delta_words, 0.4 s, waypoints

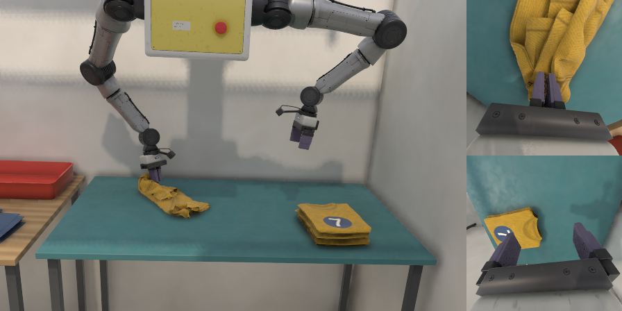R 265 390 1509, -17 98 -3, -17 0 99, 94. L -287 605 1629, 19 97 -17, -66 0 -75, 5. Base. Camera 668, 1 29 96, 100 -5 0

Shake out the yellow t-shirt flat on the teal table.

R down 23 cw 1 L down 23 away 1 open 2 B500500500
